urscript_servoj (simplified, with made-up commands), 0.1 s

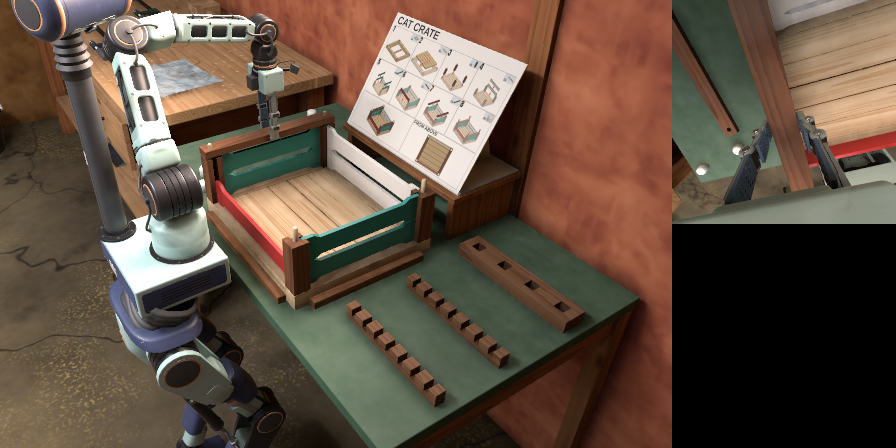R joints 89 -43 93 100 44 80 -3, 410 249 217, 0 0 -100, -1 -100 0, 44. Torso joints 365. Base. Camera -309 -1140 1001, 46 67 -58, 83 -56 0
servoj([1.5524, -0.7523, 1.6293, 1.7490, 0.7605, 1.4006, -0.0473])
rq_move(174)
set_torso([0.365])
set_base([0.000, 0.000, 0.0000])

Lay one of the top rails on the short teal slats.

servoj([1.5544, -0.7575, 1.6364, 1.7585, 0.7676, 1.3879, -0.0514])
rq_move(192)
set_base([0.000, 0.000, 0.0001])
